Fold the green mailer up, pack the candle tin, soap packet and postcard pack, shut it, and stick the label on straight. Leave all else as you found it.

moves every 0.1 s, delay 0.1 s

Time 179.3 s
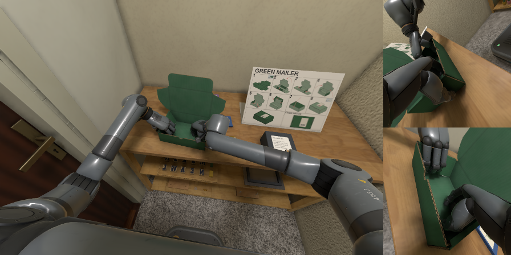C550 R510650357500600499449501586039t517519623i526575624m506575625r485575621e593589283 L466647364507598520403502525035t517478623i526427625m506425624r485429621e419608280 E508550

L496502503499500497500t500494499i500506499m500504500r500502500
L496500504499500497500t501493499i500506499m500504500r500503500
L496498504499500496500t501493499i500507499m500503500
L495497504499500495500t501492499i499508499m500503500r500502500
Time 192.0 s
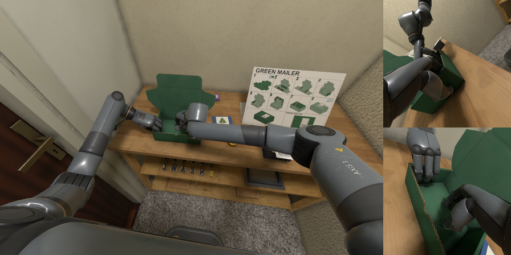C550 R491645366500600500450500587034t517522623i526572625m506572624r485572621e578575297 L454643365531594514407528522013t517467622i525437624m506438624r486438621e417607280 E508550

R500516499 L498467500500499501500t500508501i501494501m500494501r499493500
R500508500 L497460500499496501500t500504501i500497500
R500504499 L493465501498491501500t500505501i500497500m500495500r500496500
L487475502497485501500i500498500
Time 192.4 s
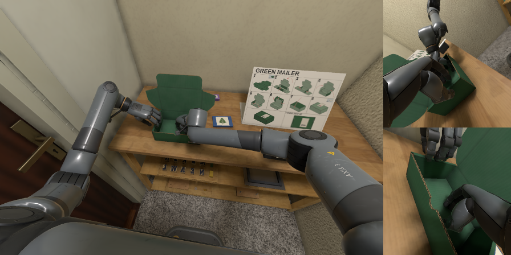C550 R490650366499600500450500587034t516521623i526572625m506572624r485572621e576578297 L453628365529594515405527518028t517475623i526431625m506431625r485430621e414605280 E508550

L482485503495479501500e495505487
R500504500 L479491504494475502500
Rt501500501 L480495506493473502500
Rt501500501 L482495509494472502500
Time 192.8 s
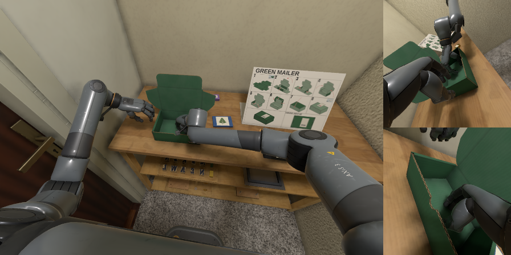C550 R491650366500600500450500587034t516522623i526572625m506572624r485572621e576578297 L445622367522596516404524485032t517477624i526429625m506429624r485429621e411606275 E508550

L485497514494472503500
L489498518494473503500
L492498522494473502500
L493498524494472502500
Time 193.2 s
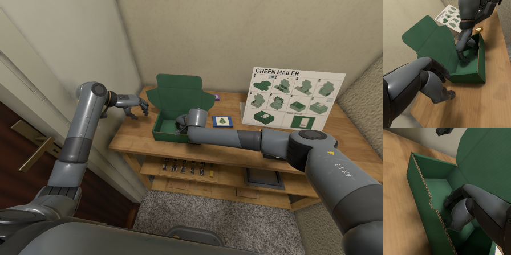C550 R491650366500600500450500587034t516522624i526572625m506572624r485572621e576578297 L439621373512598514418518445032t517477624i526429625m506429624r485429621e411607272 E508550

Rt502499500 L493498525494472503500
L493498525494473503500e512499515
L494499526494474503500
L496499528495476503500
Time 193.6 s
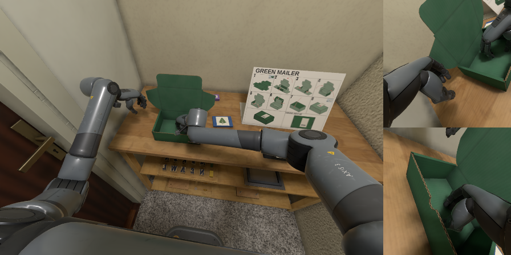C550 R491650366500600500450500587034t517521623i526572625m506572624r485572621e575578297 L435619383505600508447509416032t517477624i526429625m506429624r485429621e414607277 E508550

L499499531496482502500
L502500533497488502500
L503501529499494501500
L503501521
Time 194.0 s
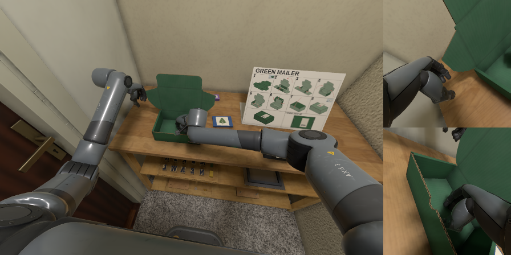C550 R491650366500600500450500587034t517521623i526572625m506572624r485572621e575578297 L435619396501600503469503405032t517477624i526429625m506429624r485429621e419603287 E508550

L502501511
hold
hold
hold
hold
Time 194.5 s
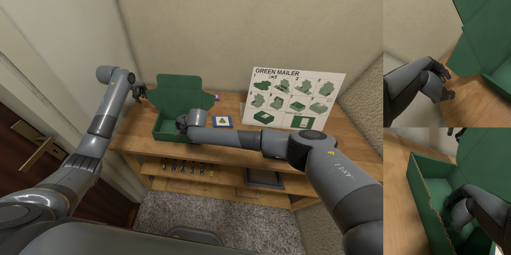C550 R491650366500600500450500587034t517521623i526572625m506572624r485572621e575578297 L435619400501600503469504405032t517477624i526429625m506429624r485429621e421600292 E508550

Rt502500501
L501499499
hold
L500499499
L500500500
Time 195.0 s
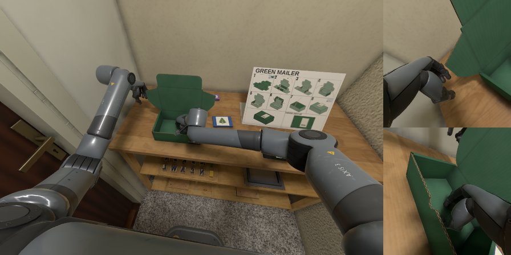C550 R491650366500600500450500586034t517522624i526572625m506572624r485572621e575578297 L435619399501600503469504405032t517477624i526429625m506429624r485429621e421600291 E508550

hold
hold
Rt501500500e500509496
Re499519491
Re498526487
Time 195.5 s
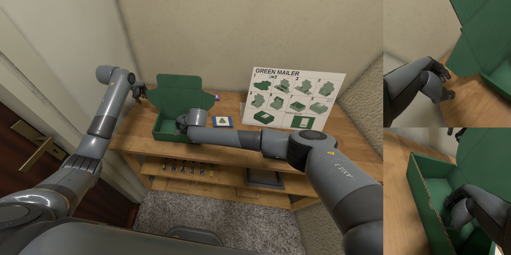C550 R491650366500600500450500586034t517522624i526572625m506572624r485572621e575579296 L435619399501600503469504405032t517477624i526429625m506429624r485429621e421601291 E508550

R501505500e496529485
R502505500e494528484
Re495521487
Rt501499500
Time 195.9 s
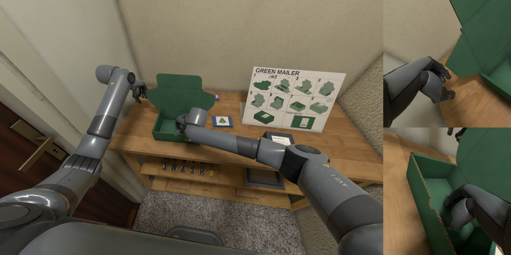C550 R490650366499600500449500586034t517522624i526572625m506572624r485572621e574589291 L436618399501600503469504405032t517477624i526429625m506429624r485429621e421600291 E508550

hold
hold
L506500499499499500500
L513500497499498501500
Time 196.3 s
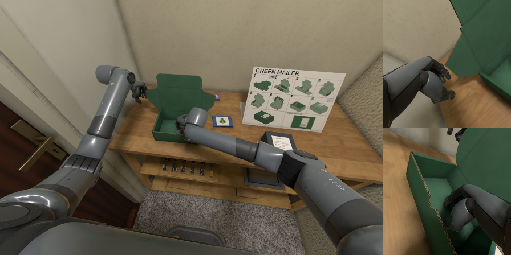C550 R490650366499600500449500586034t517522624i526572625m506572624r485572621e573591290 L435618399501600503469504405032t517477624i526429625m506429624r485429621e421600291 E508550

L517500492500498501500
L517501486500498500500
Rt500499500 L511501479501499499500
L504502474502500498500
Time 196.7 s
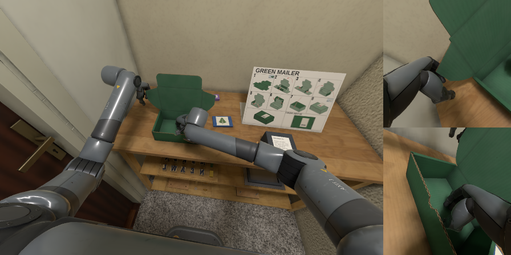C550 R490650366499600500449500586034t518522623i526572625m506572624r485572621e573591290 L442618395501600503472503404032t517477624i526429625m506429624r485429621e423603289 E508550

L502505471504500497500
L506507470508501494500
L513507473512501491500
L520507477515502489500i500503500
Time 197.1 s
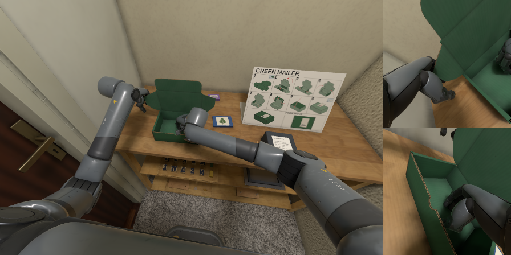C550 R490650366499600500449500586035t517521623i526572625m506572624r485572621e574591290 L444620383505599511472512405033t517477624i526427625m506429624r485429621e421611275 E508550

Rt500500501 L525505484516502489500
R502505500500501500500 L526503491515502490500
L517502497509501494500i500501499
R502505500 L504501500502501499500
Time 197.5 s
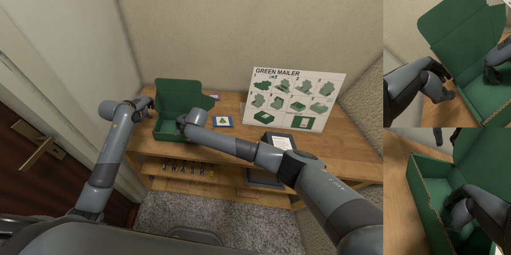C550 R490650366500600500450500586034t517521624i526572625m506572624r485572621e573591290 L454621377520592533474537411031t517477624i526430625m506429624r485429621e427619258 E508550

L488500504493500504500
L476499507487499508500i500499500
L475498509488499508500i500498500
R501504500 L480498507491499507500
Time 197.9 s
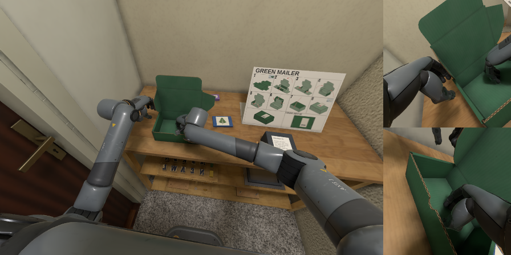C550 R490650366500600500450500587033t517522624i526572625m506572624r485572621e573591290 L450621377516595526473530408031t517477624i526431624m506429624r485429621e424618262 E508550

R501498500 L486499499494501504500i500499501
R502488500t500498500 L490500489497504502500r500499500
R501471500t500499500 L492501477498507502500
R501459498 L496500468497509503500
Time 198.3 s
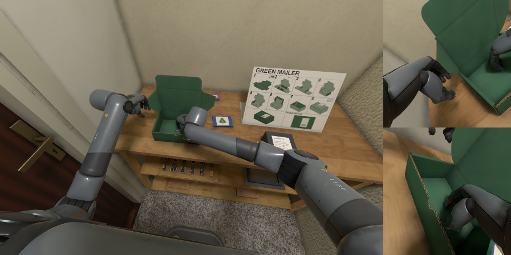C550 R491648365500600499450501587034t517521624i526572625m506572624r485572621e574590289 L443621376510598516470519407032t517477624i526429625m506429624r485429621e419615265 E508550

R504454496501499502500 L508502466497510504500
R511455497502499505500t500498500i500502500m500502500r500502500 L521504471496511504500t500501500
R523460497504498511500 L534506481495512503500e504502500
R534467496505497516500i500502500m500502500r500502500 L543507493496512503500
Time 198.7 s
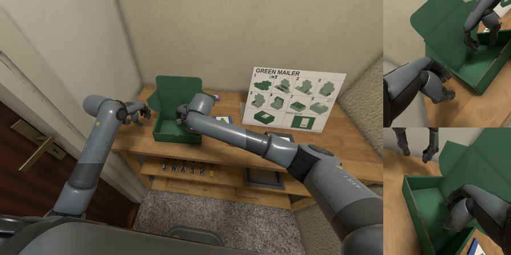C550 R493629365496600501449497586036t517520624i526573625m506572624r485573621e581586291 L446622363507599511456513411032t517478624i526429625m506429624r485428621e416615258 E508550

R542470494506496520500t500497500i500503500m500503500r500503500e552499467 L548507504496512504500
R546470494508495523500t500499500i500502500m500502500r500502500 L549508511496512504500i500499500m500499501
R545469495508495524500t500496500i500504500m500505500r500505500 L545511516497511503500
R541470497507495524500t500498500i500502500m500502500r500502500 L538515518497510503500m500499500
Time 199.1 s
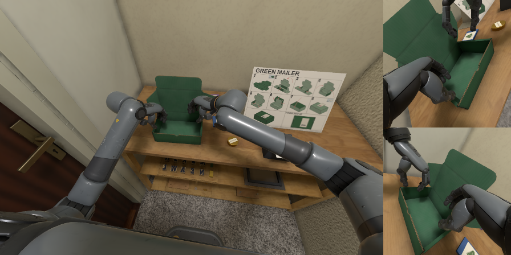C550 R508615363468594510449474582042t517518624i526576625m506576624r485576621e601586278 L465626363503600504440505420033t517478624i526429625m506429624r485428621e419614267 E508550

R532473503507495522500t500495500i500505500m500505500r500505500 L526521515498507502500
R524478511506496520500e515489488 L517526510499505501500
R518479522506497520500t500496500i500504500m500504500r500504500e494514497 L509531505499503500500
R510481532506497522500t500496500i500504500m500503500r500504500e471538506 L504534502
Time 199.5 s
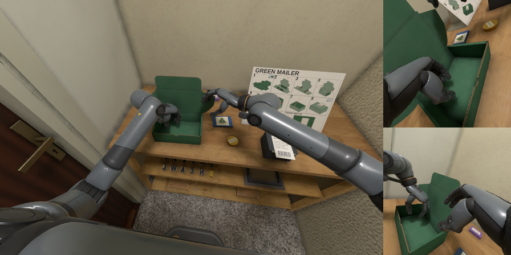C550 R521603364438577515456450575051t517513624i527580625m506581624r484581621e614579267 L477634369499600500431499428034t517478624i526428625m506428624r485428621e425613276 E508550

R504483539507496523500t500496500i500504500m500504500r500504500 L501533500
R501486540507496522500t500496500i500504500m500504500r500504500 L499526500
R499489534506496519500t500496500m500503500 L499517500
R498493523504497513500i500502500m500502500r500502500 L500509500
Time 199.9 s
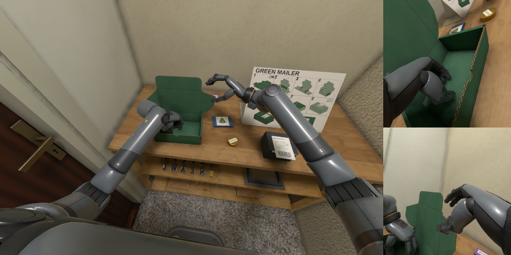C550 R522593380415550517472430566060t517509624i527585625m506585624r484585621e597595273 L478648370500600499430499428034t517478624i526428625m506428624r485428621e426614274 E508550

R499496514502499507500 L499508499
R500499507501500503500
L500508499
Li500498500
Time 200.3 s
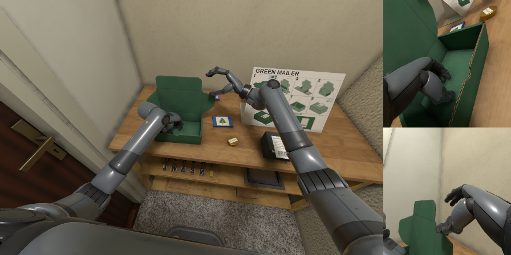C550 R522590387409538517480424562064t517506624i527587625m506587624r484587621e587597280 L479648371500600500430500428033t517478624i526429625m506428624r485428621e427614274 E508550

hold
L499508499
hold
R499502503 Li500497500m500501500
hold
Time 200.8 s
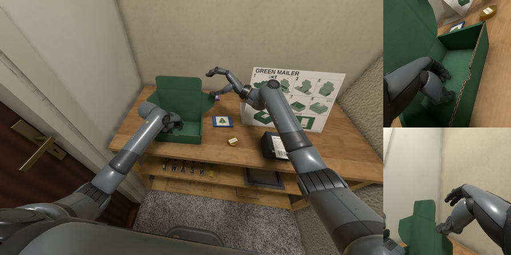C550 R522590387409538517480424562064t517506624i527587625m506587624r484587621e587597280 L479648371500600500430500428034t517479624i526429624m506428624r485428621e427614274 E508550

L499508499i500497501
hold
hold
R493503502
R484506502501499499500
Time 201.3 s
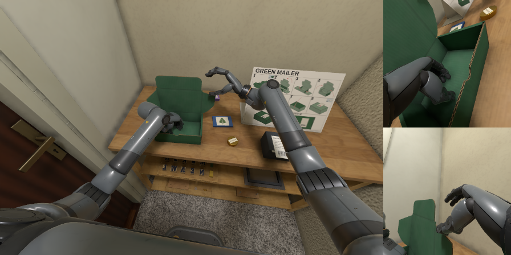C550 R521590388409538517480424562064t517506624i527587625m506587624r484587621e586597280 L479648371500600500430500428034t517479624i526428625m506428624r485428621e427614274 E508550

R474509502504498499500t500502500i500498500m500499500
R470510502507498499500t500500499r500499500
R476507501512498498500t500502500
R485504500517499497500t501510500i500494500m500496500r500497500e486501505
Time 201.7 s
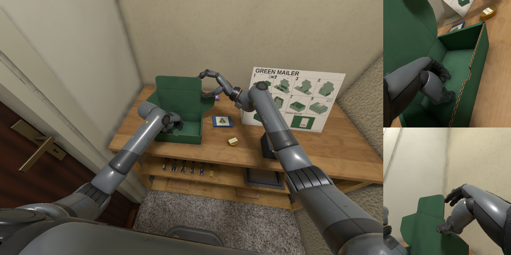C550 R511594388409537518478420555062t517507624i527585625m506586624r484587621e580598282 L479648371500600500430500428034t517479624i526428625m506428624r485428621e427614274 E508550

R493502499520500497500t500502500i500499500m500499500r500498500e489502503
R498501497521500496500t500507500i500496500m500497500r500498500
R499501495521500496500t499498500i500501500m500499500
R499502494522500497500t499499500m500498500r500498500
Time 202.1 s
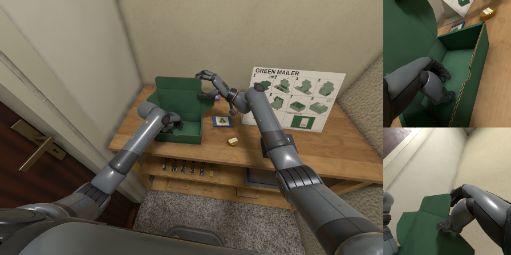C550 R508594386411534528474408528054t519512624i527582625m506584624r484585621e574599283 L479648371500600500430500428034t517479624i526428625m506428624r485428621e427614274 E508550

R499503494522500497500t498503500i500498500r501493500
R498503495522500496500t497509499i500494500m500498500
R498504495523500495500t496518497i499490499m500496499
R498505495524501495500t497527495i499486498m500494499
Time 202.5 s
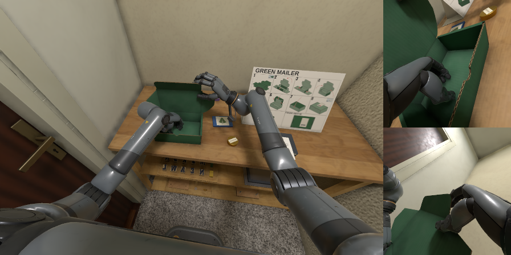C550 R508594383412527539470405498051t522514624i527580625m506582624r485578621e571601282 L479648371500600500430500428034t517479624i526428625m506428624r485428621e427614274 E508550

R498506495523501496500t497522495
R498508496523502496500t497512497i499489498m500492499r500499500
R499509497523502495500t497499501i500494500m500495500
R499509497522502494500t497495502i500496500
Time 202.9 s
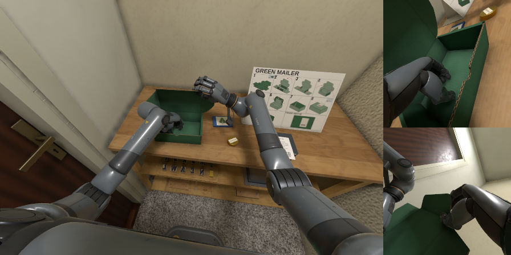C550 R508595381414517548465413467022t521535620i526573624m506573623r485577621e568601283 L479648371500600500430500428033t517478624i526428625m506428624r485428621e427614274 E508550

R499510498522503494500t497493502i500497500m500501501r500499500e500498502
R498511499522504495500t497490502i500498500m500500501r500497500e500498502
R498511500522504495500t497488503i500499501r500496500
R498512500522504495500t497490502i500502500m500498500
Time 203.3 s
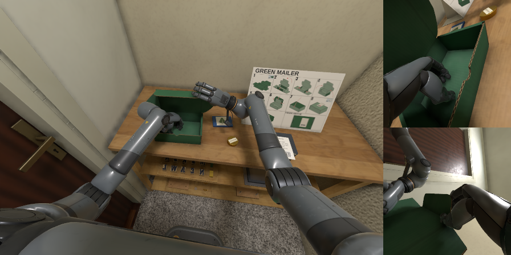C550 R508597380417504556458430442023t520533621i526572624m506573624r485575621e567601283 L479648371500600500430500428033t517478624i526428625m506428624r485428621e427615274 E508550

R498512501522505495500t497495502i500500499m500500499r501494500
R499512502520505496500t498500500i500497499m500499500
R500511502517504497500t499505499i500494499m500498500
R500508502512503497500t500508498i499492499m500497500
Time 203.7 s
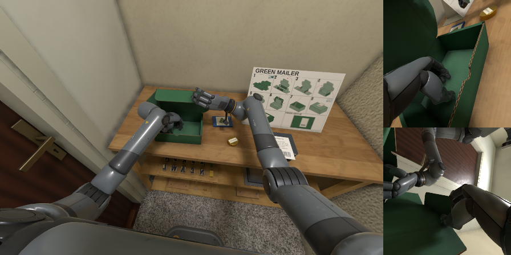C550 R508599379421489561451453427023t518532622i526572624m506572624r485569621e565601284 L479648371500600500430500428033t517478624i526428625m506428624r485428621e427615274 E508550

R500505502502501498500t500504499i500495500m500499500
R501502502493499500500t499486503i500501501m500503501r500504500
R504500501489498500500t499481503i500502501
R506499499489497500500t499486502m500501500
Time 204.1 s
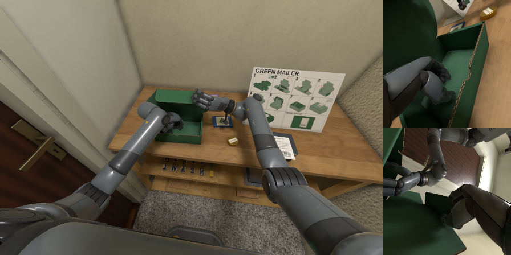C550 R508600379421488561450454427025t517530623i526572625m506571625r485570621e565601284 L479648371500600500430500428033t517478624i526428625m506428624r485428621e427614274 E508550

R509500496492498500500t499488501i500503500m500503500r500504500 Lt501501500
R512501495496499500500t499493500i500500499m500501500r500501500
R513502494498500500500t499489499i500504499m500505500r500505500
R513501494498500500500t499494500i500501500m500502500r500502500 Li500499501
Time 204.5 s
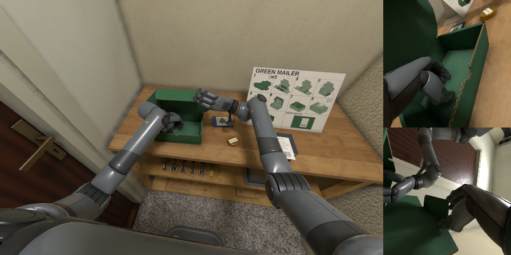C550 R511599376420494560452448430041t517518624i526576625m506574625r485574621e567603281 L479648371500600500430501428034t517478623i526428625m506428624r485428621e427614274 E508550

R513501494498500500500t500491500i500505500m500506500r499506500
R511500494m500504500 Lt501500501
R508500496499499500500t500494499i500503499m500504500r500504500e508503495
R505500498499500500500t500501500e508501496 Li500498500
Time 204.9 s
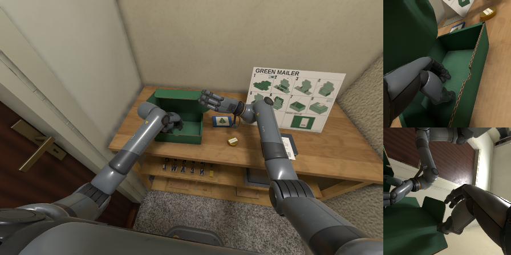C550 R516599373420495560452446431056t517508624i527582625m506580625r484580621e570606277 L479648371501600500430501428034t517479624i526429625m506428624r485428621e427614274 E508550

R505500500497503499500t500504500i500499500e510504492 Li500498500
R507500500493506496500i500497501m500499500r500499500e513508485
R512499500488512493500t500503500i500498500e517512475
R517499500485517491500t501509500i500495500m500496500e522513468 Li500498500
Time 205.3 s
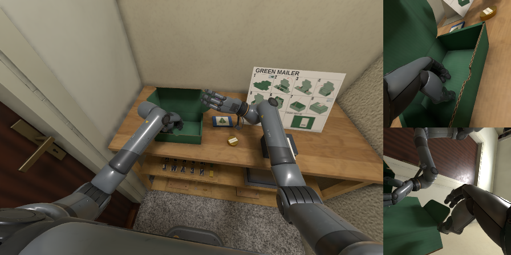C550 R519599372424503565445443438053t517511623i527581625m506580625r484580621e574608273 L479648371500600500430500428033t517478624i526428625m506428624r485428621e427614274 E508550

R520498499483519490500t500502500i500499500m500499500r500499500e528509467
R520498499481520490500t500507500i500496500m500497500r500498500
R519497500481521490500t499500500i500499500m500500499 Lt500500499
R518497500481521490500t500499500m500499500r500498500
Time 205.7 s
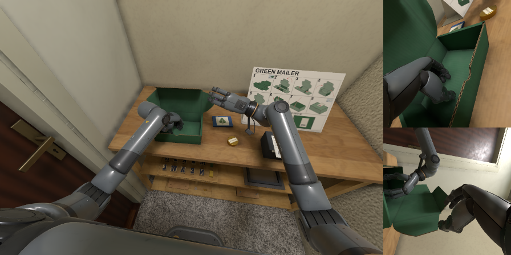C550 R527599372448534579423442474044t517517624i526577625m506577625r485579621e586611259 L479648371500600500430500428033t517478624i526428625m506428624r485428621e427614274 E508550

R517497500481520492500t500499500e528487490
R515500501481520496500m500501500r500498500e508497493
R513505502481520503500t500505500i500498500m500499500 Lm500499500
R512511502482520510500t500502500m500498500r500498500 Li500498501
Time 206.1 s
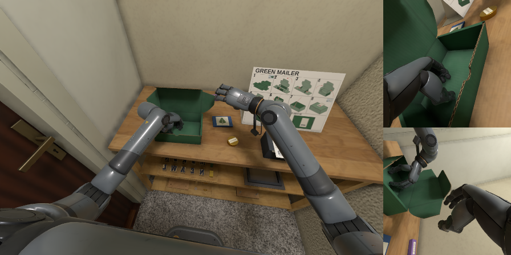C550 R535600372477560576415449514044t517516624i526577625m506578624r485577621e597607254 L479648371500600500430500428034t517479623i526428624m506428624r485428621e427615274 E508550

R512516502483520515500t500504500i500497500
R511518502484520516500t500501500i500499500m500498500r500498500 Lt500498500i500500501m500501500
R508519505482520515500t500503500i500498500m500499500 Lt500494500i500503500m500502500
R504518510480520512500t500501500i500499500m500498500r500498500 Lt501491499i500504499m500503500
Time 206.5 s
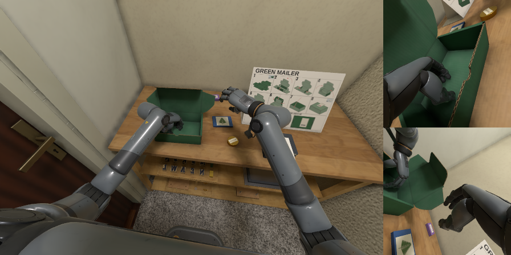C550 R540607372484575565436442551038t517520624i526574625m506575625r485575621e585616250 L479648371501600501430501428033t517478623i526429625m506428624r485428621e427615274 E508550

R498515516479519507500t500503500i500498500m500499500e473502521 Lt501493499m500501500
R494514520477519503500t500501500m500498500r500498500e487492533 Lt500496500i500503500
R493514523475519501500t500503500i500498500m500499500e496483541 Lt500499500i500501500m500499500
R492513524475519501500t499500500i500499500m500498500e496477545 Lt500501500i500500501
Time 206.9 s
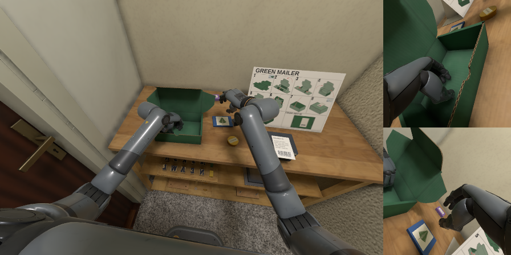C550 R540613377492591541461459582034t517522624i526572625m506573624r485573621e574616258 L479648371500600500430500428028t517475623i526430624m506430624r485428621e427614274 E508550

R493512523476518500500t500503500i500498500m500499500r500499500e494474544 Li500499500
R493511521479516500500t500499500i500499500m500498500e494472541 Lt500501500m500499500
R495508516484512500500t500499500m500499500e495476530
R497506510490508500500t500499500e498483520
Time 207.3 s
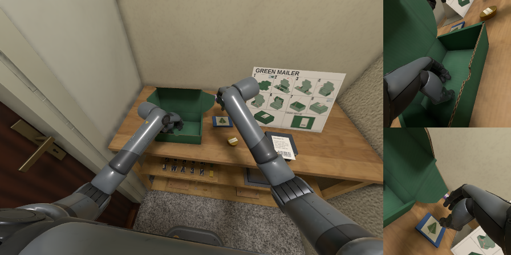C550 R538618385499600510485490598031t517523624i526570625m506571624r485572621e572606277 L479648370500600500430500428029t517475623i526431624m506429624r485428621e427615274 E508550

R498503505495504500500e500491510 Lt500502501i500498501
hold
hold
hold
R494501502
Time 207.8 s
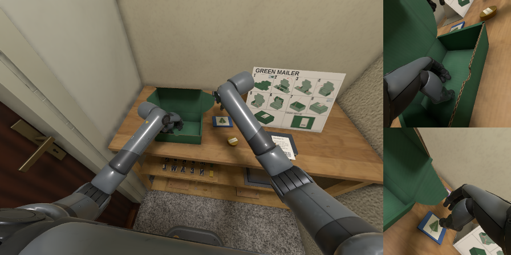C550 R537619386500600503490497599032t517523624i526570625m506571624r485572621e571601282 L479648371500600500430500428029t517475623i526431624m506429624r485428621e427614274 E508550

R487501502500499501500e500497503
R483501498e501499501
R484502492e504502497
R488503483501500500500e506509489
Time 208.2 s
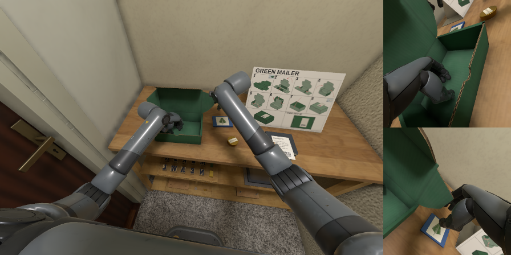C550 R533619386499600503489497599032t517523624i526571625m506571624r485572621e571600283 L479648371500600500430500428029t517475623i526431624m506429624r485428621e427614274 E508550

R493503476503500501500e508515480
R492505473506499503500
R488507473510499504500
R482507477514499506500i500499500
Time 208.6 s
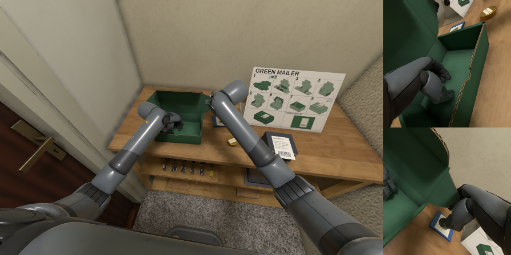C550 R529620377497600509489491599033t517523624i526572625m506571624r485572621e574606275 L479648370500600500430500428029t517476623i526431624m506429624r485428621e427614274 E508550

R477507483517499507500
R473506490518498507500i500499500
R473504496516498507500i500499500
R483502500509498504500
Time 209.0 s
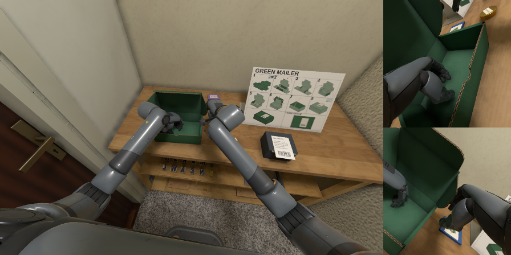C550 R520623369488594532490467594032t517523624i526571625m506571624r485572621e573616260 L479648371500600500430500428029t517476623i526431624m506429624r485428621e427614274 E508550

R496501501501499501500
R513500502493500497500
R525499503487501494500
R525499504486501494500
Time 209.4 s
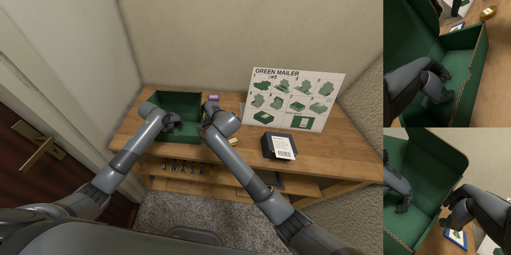C550 R518623369485593535490464593032t517523624i526570625m506571624r485572621e573616258 L479648371500600500430500428029t517475623i526431624m506429624r485428621e427614274 E508550

R519498505489501496500t500499500i500502500m500501500r500501500
R511499503493500498500
R507500500497500499500t500498500i500503500m500502500r500502500
R507501498498500499500t500497500m500502500r500502500
